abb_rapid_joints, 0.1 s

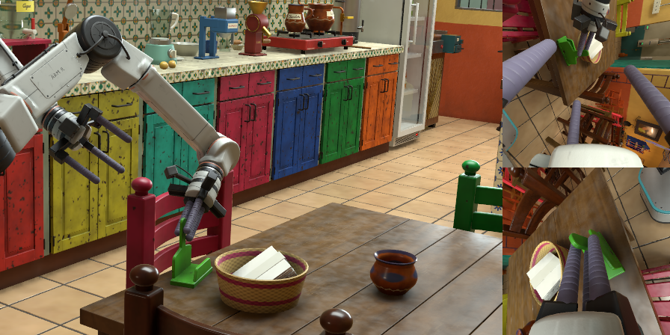R joints 122 -7 -29 88 28 -103 -6, 446 -456 882, -79 -23 -57, -28 96 0, 14. L joints 133 9 61 123 1 18 30, 424 -265 1011, 21 -86 -47, 11 -46 88, 116. Torso joints 642. Camera -951 -1524 1448, 82 53 -23, 55 -83 5
T_ROB_R: MoveAbsJ [122.5,-6.6,-29.5,88.4,28.1,-103.0,-6.1], vmax, fine, tool0;
T_ROB_R: g_MoveTo 13.9;
T_ROB_L: MoveAbsJ [133.3,9.0,60.9,122.7,0.9,17.8,30.2], vmax, fine, tool0;
T_ROB_L: g_MoveTo 115.7;
Set_torso [641.7];

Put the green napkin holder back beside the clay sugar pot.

T_ROB_R: MoveAbsJ [123.1,-6.8,-29.6,88.6,28.1,-103.4,-6.1], vmax, fine, tool0;
T_ROB_R: g_MoveTo 8.1;
T_ROB_L: MoveAbsJ [133.3,9.0,60.9,122.8,0.9,17.8,30.2], vmax, fine, tool0;
